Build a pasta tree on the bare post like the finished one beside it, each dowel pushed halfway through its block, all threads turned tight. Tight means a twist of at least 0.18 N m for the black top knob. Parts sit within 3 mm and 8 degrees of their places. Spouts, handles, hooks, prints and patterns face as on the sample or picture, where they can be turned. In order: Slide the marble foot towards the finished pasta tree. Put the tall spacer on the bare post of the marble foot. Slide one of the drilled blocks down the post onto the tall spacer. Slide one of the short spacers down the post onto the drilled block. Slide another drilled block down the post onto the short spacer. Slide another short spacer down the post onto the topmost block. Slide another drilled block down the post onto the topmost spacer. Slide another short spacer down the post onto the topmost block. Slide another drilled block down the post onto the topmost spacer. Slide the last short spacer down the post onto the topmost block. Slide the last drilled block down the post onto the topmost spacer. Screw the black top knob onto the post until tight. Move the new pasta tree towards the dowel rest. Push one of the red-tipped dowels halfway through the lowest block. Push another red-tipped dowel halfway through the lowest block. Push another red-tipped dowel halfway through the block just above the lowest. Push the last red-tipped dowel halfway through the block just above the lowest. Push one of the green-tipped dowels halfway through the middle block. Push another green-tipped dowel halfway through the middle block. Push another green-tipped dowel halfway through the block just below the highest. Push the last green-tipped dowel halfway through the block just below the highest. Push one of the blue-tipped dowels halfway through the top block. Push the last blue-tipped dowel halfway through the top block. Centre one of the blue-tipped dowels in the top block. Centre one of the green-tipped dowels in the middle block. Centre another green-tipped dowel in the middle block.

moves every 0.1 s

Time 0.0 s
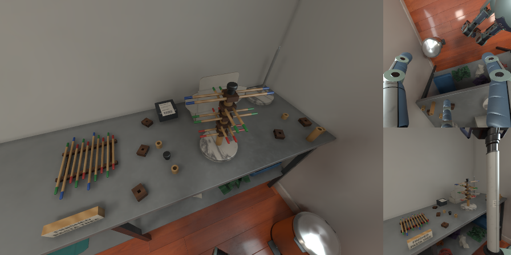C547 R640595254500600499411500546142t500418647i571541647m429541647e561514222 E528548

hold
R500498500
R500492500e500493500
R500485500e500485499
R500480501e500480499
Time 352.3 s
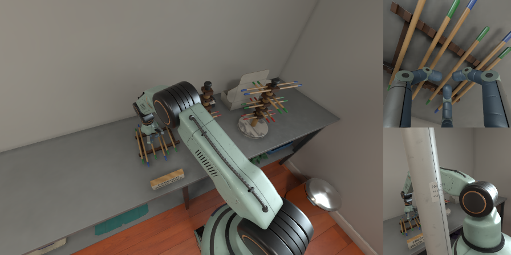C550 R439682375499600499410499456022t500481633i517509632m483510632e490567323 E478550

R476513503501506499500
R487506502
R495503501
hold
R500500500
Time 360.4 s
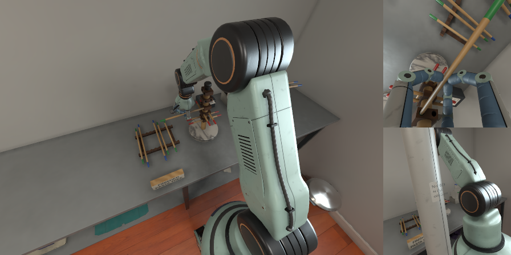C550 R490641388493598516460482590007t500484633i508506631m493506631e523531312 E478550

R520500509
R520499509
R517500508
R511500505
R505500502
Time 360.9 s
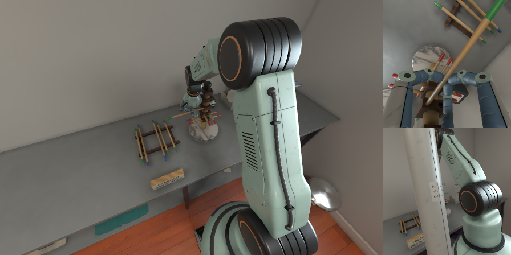C550 R499641392493598516460482590007t500484633i508506631m493506631e526531313 E478550

hold
hold
Rt500502499i499499499m501498499
Rt500499500i499500500m501500500
Rt500498500i502501500m498501500
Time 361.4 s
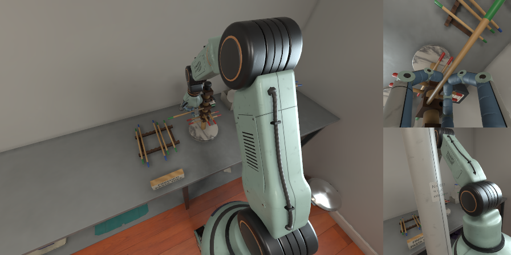C550 R499641392493598516460482590008t500483633i508506631m493506631e526531313 E478550

Rt500496500i504502500m496502500
hold
Ri504502500m496502500
Rt500502500i504501501m496502501
Rm496501501
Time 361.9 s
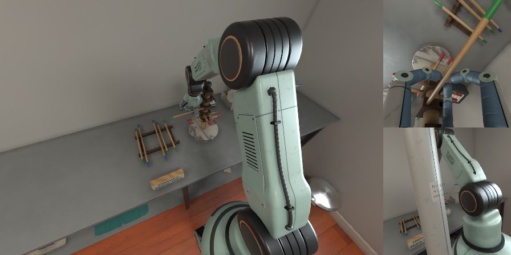C550 R499641392493598516460482590017t500481633i513508631m487509631e526531313 E478550

Ri503501501
Ri502501501m498500501
hold
hold
R496492497500499500500
R490485493500497500500
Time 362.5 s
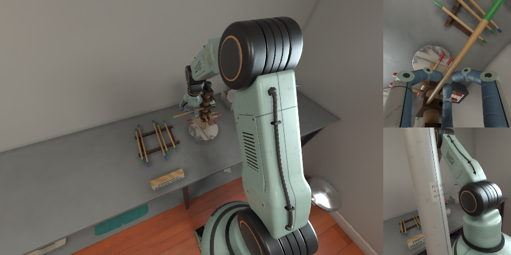C550 R498640392493598516460483590019t500482633i515509632m485509632e526531312 E478550

R478489487501491499500
R468497483501485497500
R462500482501483497500
R461501482501482497500
R461501481501482497500
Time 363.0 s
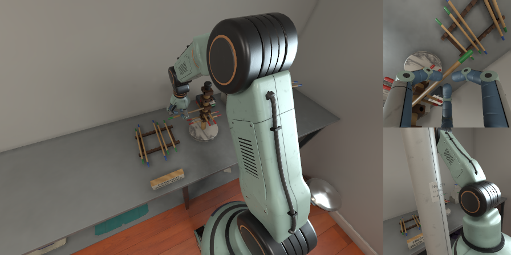C550 R482637383493598516437483576019t500482633i515509632m485509632e520529308 E478550

R462502482501482497500
R467507486501485498500
R475512491500490499500
R491512497500495500500
R506508503
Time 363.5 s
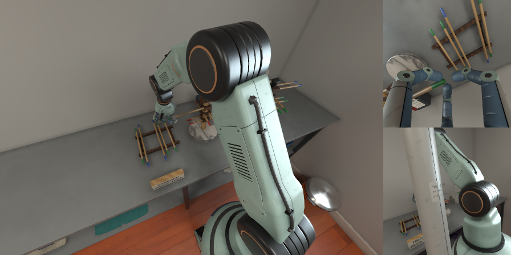C550 R468641377493598516421485559019t500482633i515509632m485509632e513531307 E478550

R513504506
R516501507
R521499509
R527499512
R529499512
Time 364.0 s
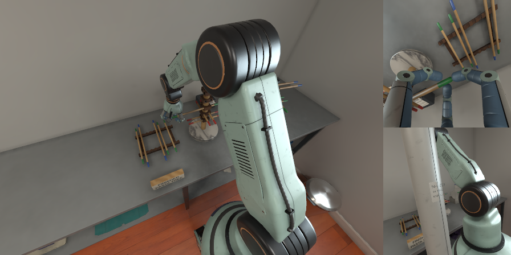C550 R478642382493598516421485559020t500482633i516509632m485509632e517531309 E478550

R528498511
R525497510
R521497509
R515498507
R509499504
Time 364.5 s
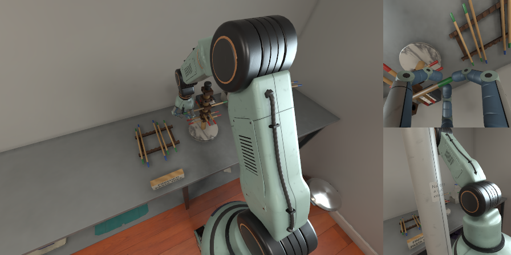C550 R490641387492598516421484559020t500482633i516509632m485509632e523530311 E478550

R504500502
hold
hold
R498491498t500498499i502501500m498501500
R495483495500500499500t500500499i501500500m499501500
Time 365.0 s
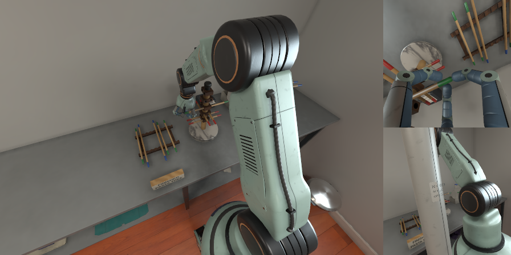C550 R491640387493598516421485559020t500481633i516509632m485509632e523529310 E478550

R483483490499500497500m499500500
R469489487498500495500i499500500
R459502488498500494500
R454514490498500494500
R454523491498500494500
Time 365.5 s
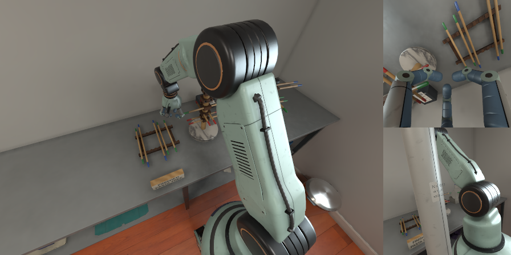C550 R474637381502599513420493560021t500482632i516510632m484509632e514532309 E478550

R457527491499500495500
R459530491499500496500
R460531491499500496500
R460532492499500496500
R461533493499499496500
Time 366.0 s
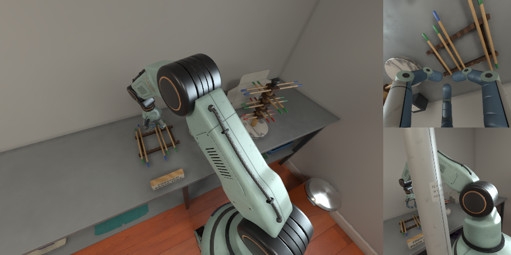C550 R452653376511599511420502560021t500482632i516510632m484509632e496548314 E478550

R461535492499499497500
R461534493499500497500
R462534493499500497500
R462535493499500497500
R463534492
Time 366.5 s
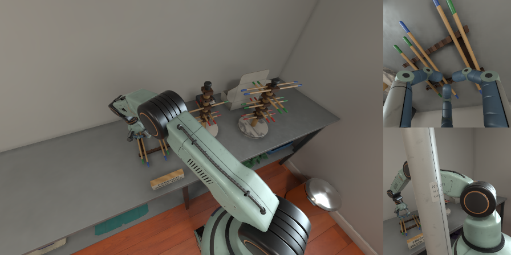C550 R431672372518598509420509560021t500482632i516510632m484509632e479573316 E478550

R466533492500500499500
R474526494
R483518496
R491509498
hold
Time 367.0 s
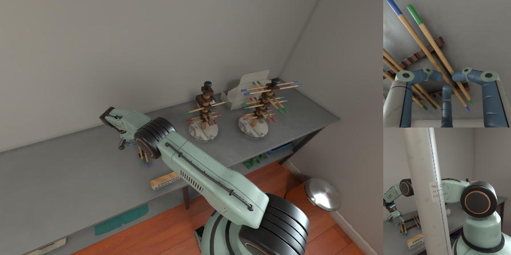C550 R419684369520598509421511560021t500482632i516510632m484509632e472594314 E478550

R499501500
hold
hold
hold
hold
R500505502
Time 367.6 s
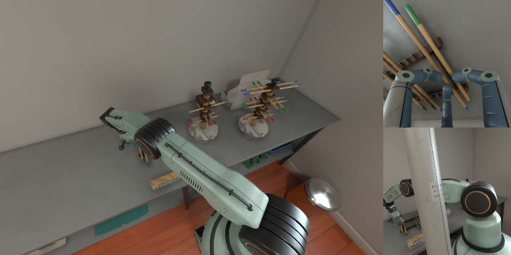C550 R418685369519598509421510560021t500482632i516510632m484509632e472594314 E478550

R501511503499499500500
R501513502
R501512502
R502512501
R502511501
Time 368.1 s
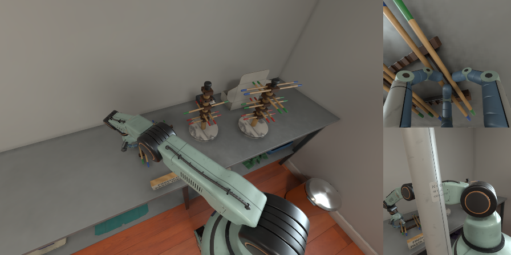C550 R419691370519598508420511559021t500482632i516510632m484509632e472600315 E478550

R502506501
hold
R500500500
Rt500504500i496497500m504498500
hold
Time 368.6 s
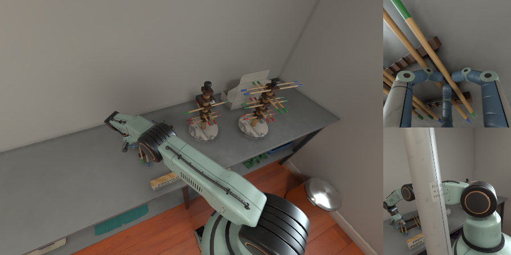C550 R420692370519598508420511559017t500484632i514508632m485508633e472601315 E478550

Rt500504500m504498500
Rt500504500i501500500m504498500
Ri501500500m505498500
Rt500504500m505498500
Rt500504501m505498500
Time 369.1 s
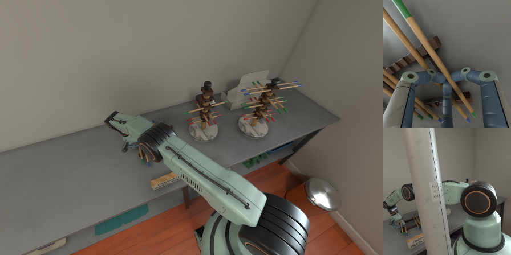C550 R420692370519598508420511559010t500489632i515508633m490505633e472601315 E478550

Rt500504500m505497499
Rt500505500m505497499
Rt500505499m505498499
Rt500502498i496498498m503499497
Rt500503496i493496496m506497495
hold
Rt500504497i493496496
Rt500503498i495497497m505498497
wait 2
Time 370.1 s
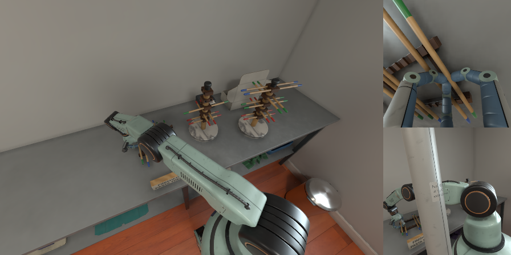C550 R419692370519598508420511559006t500491633i515508633m493503633e472601315 E478550

R501492500500501500500
R502483501500502500500
R508478503500506501500
R514478504500510502500
R519479506500514502500
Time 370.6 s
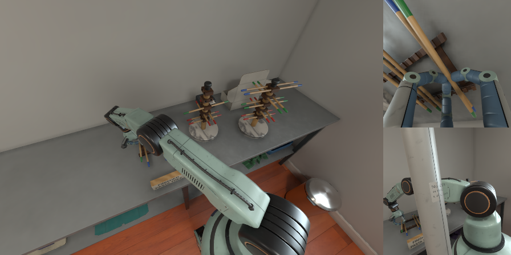C550 R423684371518598507425509566006t500491633i515508633m493503633e474590316 E478550

R522480507500517502500
R523481508500519502500
R523481507500519502500
R524481508500519501500
R524481508500519501500
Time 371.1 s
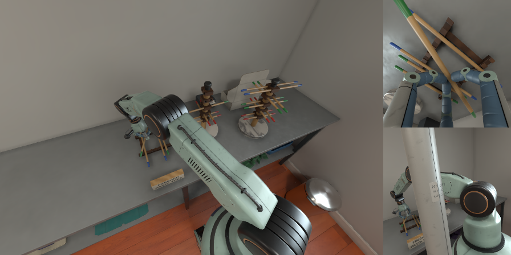C550 R435673375516599502452506587006t500491633i515508633m493503633e482575320 E478550

R523482507500518501500
R523482507500518501500
R524482508499519501500
R524482508499518501500
R524481508499518501500
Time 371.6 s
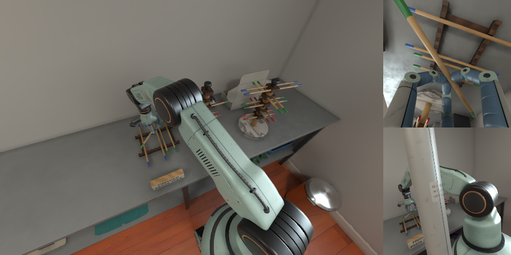C550 R448664379513599496484506599006t500491633i515508633m493503633e491564322 E478550

R523481507499519500500
R523482507499519500500
R523482508499518500500
R524481508499518499500
R524481507499518499500
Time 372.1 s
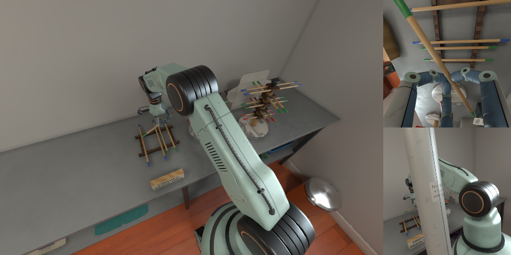C550 R461653383510599491519507598006t500491633i515508633m493503633e500556324 E478550

R523482507499518499500
R523482507498519499500
R523482508498519499500
R523482508499518499500
R519485506499514499500
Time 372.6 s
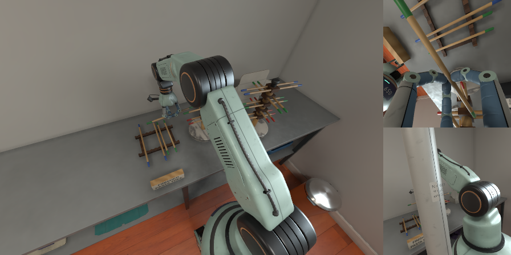C550 R473643387507599486552508585006t500491633i515508633m493503633e508551325 E478550

R514489504499511499500
R508494503499507499500
R504497501
hold
hold
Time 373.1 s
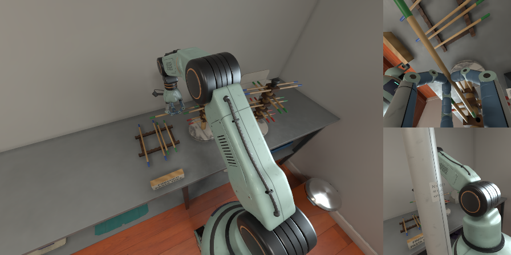C550 R477640388507598484561509579006t500491633i515508633m493503633e511550325 E478550

hold
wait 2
R502499501
R506498503501499501500
R509498504501498501500
R509499504
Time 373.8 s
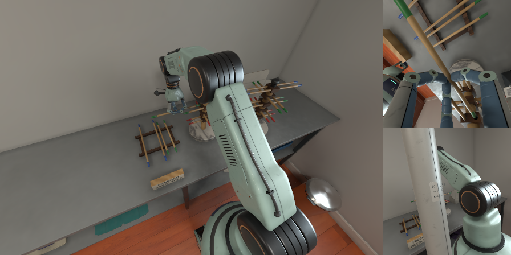C550 R480640389506599485559509580006t500491633i515508633m493503633e512549325 E478550

R509500504
R510500504
R512500504
R513500505
R510500504
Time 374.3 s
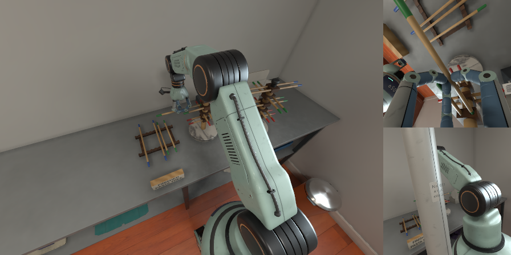C550 R486639392506599485559509580006t500491633i515508633m493503633e515549326 E478550

hold
hold
R500500500
hold
R503500502
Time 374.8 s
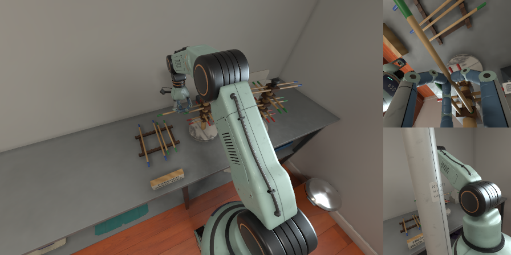C550 R487640392506599485559509580006t500491633i515508633m493503633e515548327 E478550

R508500504
R515501506
R520501508
R520500508500499499500
R517500507
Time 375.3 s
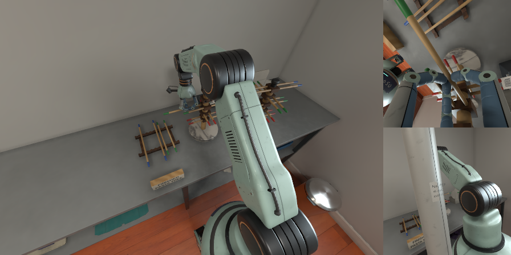C550 R495640396507599484559508580006t500491633i515508633m493503633e519549328 E478550

R510500504
R504500502
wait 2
Rt500503499i496498498m504499498
Rt500501499i499499499m501500499
Rt500499500i501500500m499501500
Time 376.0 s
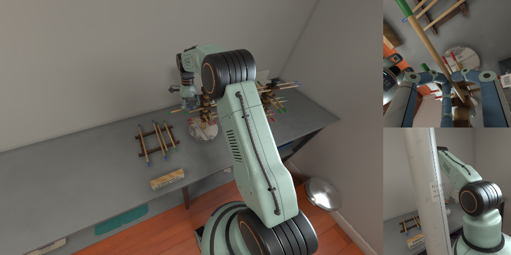C550 R497640397507599484559508581006t500492633i515509633m493503633e520549329 E478550

Rt500496500i503501500m497502500
Rt500494500i504502500m495503500
Rt500492500i505503500m492505500
Ri500501500m494504500
Ri497499500
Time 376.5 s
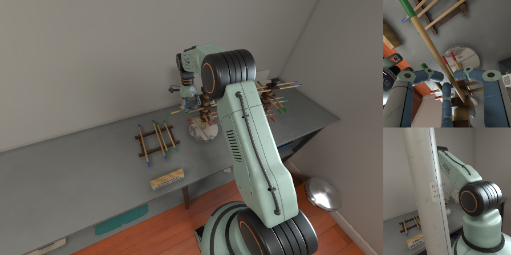C550 R497640397507599485559508581021t500483633i519511633m486507633e520549329 E478550

hold
hold
R495492499499502500500
R487485498500504500500
R476489494501509499500
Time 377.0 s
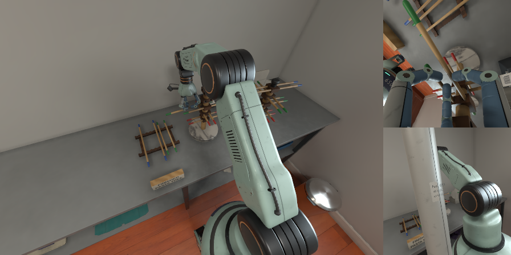C550 R495637396507598484561508579020t500482633i516509633m484508633e519549328 E478550

R466498489500515498500
R461503487500519497500
R461503487501519497500
R462502487501519497500
R463503487501519497500
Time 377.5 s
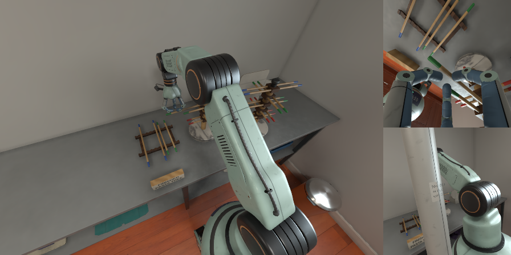C550 R475637390507598484583503555020t500482633i516509633m484508633e510551326 E478550

R466507487501517498500
R472510489501513499500
R488511494500507499500
R504511499
R513506504
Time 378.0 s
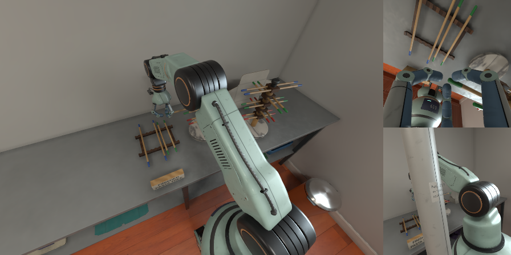C550 R465642385507598483593500538020t500482633i516509633m484508633e504554325 E478550

R516501506500500501500
R521500508
R527499511
R530499513
R530498512
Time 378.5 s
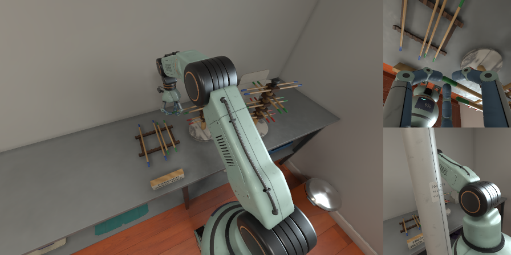C550 R477642390506598483593501538020t500482633i516509633m484508633e511552327 E478550

R526497510
R522496509
R516498507
R510500504
R505500502
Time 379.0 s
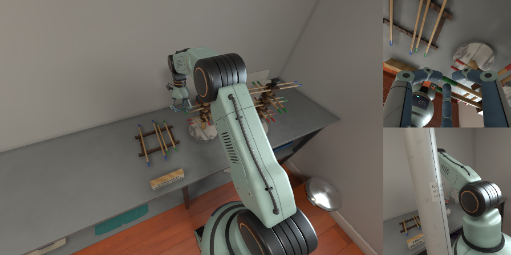C550 R488641394506598483593501538020t500482633i516509633m484508633e516551329 E478550

hold
R500500500
hold
R499499500t500498500i501501500m498502500
R497491501
R495483501500497500500t500500499i500500499m500501500
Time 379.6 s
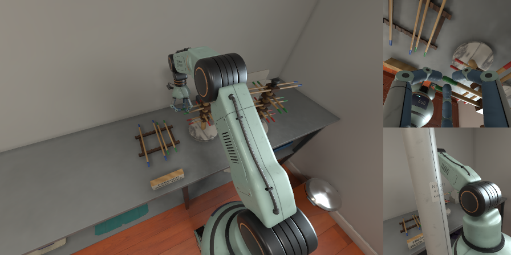C550 R488639395506598483593501538023t500480633i516510633m483510633e516551329 E478550

R492482501500491502500t500501500
R490486501500486504500m501499500
R490491500500483504500
R491494500500482504500
R491496500500482505500
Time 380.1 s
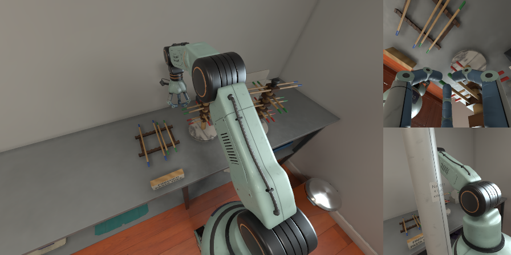C550 R483632395505599484580506560021t500481633i516510632m484509633e514550328 E478550

R492497499500482505500
R492498499500482504500
R493499499500482504500
R493500500500482504500
R493499500500482504500
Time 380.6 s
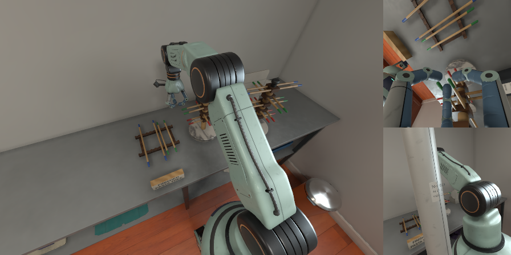C550 R478631395502599485554512583021t500481633i516510632m484509633e513550327 E478550

R492500499500482504500
R492501499501482504500
R492502499501482504500
R492502499501482505500
R492502499501482505500
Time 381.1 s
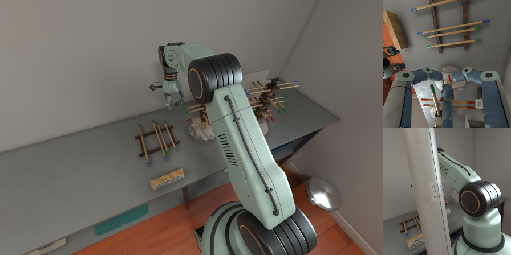C550 R474632394499599486522514597021t500481633i516510632m484509633e512551327 E478550

R492503499501482504500
R492504498501482503500
R491505498501483504500
R491505499501482504500
R491506499501482504500
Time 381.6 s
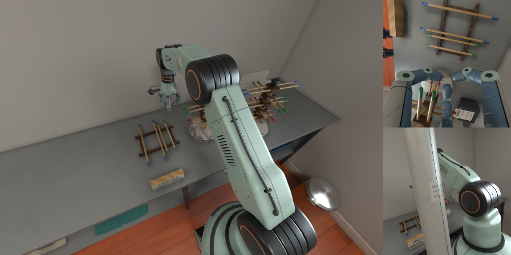C550 R469634394496599487487513598021t500481633i516510632m484509633e510551327 E478550

R490507498502482504500
R490508498502482504500
R490510498502482504500
R490511497502482503500
R490512497502482503500
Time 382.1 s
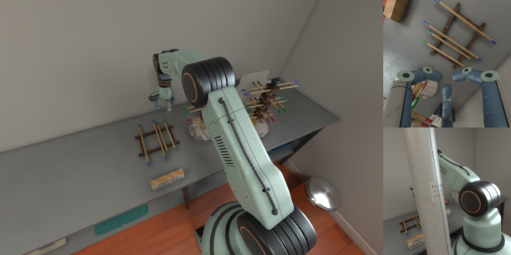C550 R464639392493599488454508588021t500481633i516510632m484509633e508553326 E478550

R490514497502483504500
R491516496502483504500
R491517496502482504500
R491518496503482504500
R492520495503482503500
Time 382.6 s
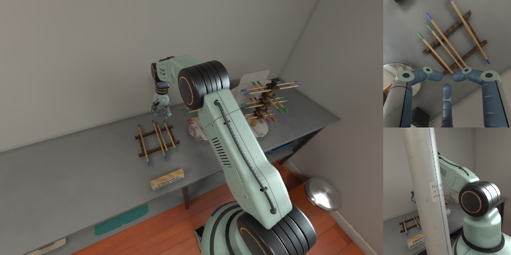C550 R459648390490599489427500568021t500481633i516510632m484509633e506555327 E478550

R493521494502482503500
R494522495502482503500
R495522496503483504500
R495522495503483504500
R496522495503482503500
